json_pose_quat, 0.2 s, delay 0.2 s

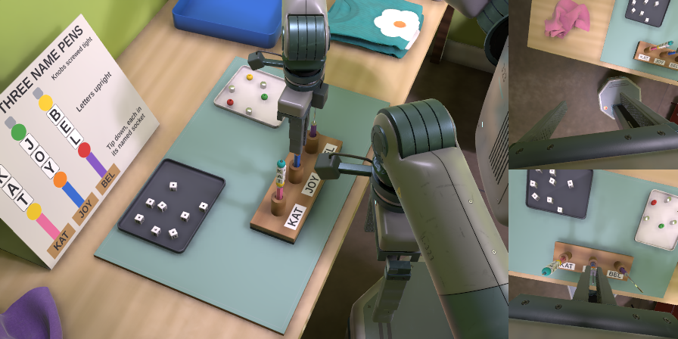R 458 -94 140, 0 0 -100, -34 -94 0, 14. L 363 300 332, 0 0 -100, 0 -100 0, 128. Base. Camera 513 771 1098, 2 -64 -77, -100 -3 0
{"right": {"position": [0.458, -0.094, 0.140], "rotation": [0.001, 0.985, -0.171, -0.001], "gripper": 0.014}, "left": {"position": [0.363, 0.300, 0.332], "rotation": [0.001, 1.000, 0.001, -0.001], "gripper": 0.128}, "base": [0.000, 0.000, 0.000]}

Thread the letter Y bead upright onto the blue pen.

{"right": {"position": [0.462, -0.095, 0.142], "gripper": 0.029}, "left": {"position": [0.364, 0.300, 0.332]}}
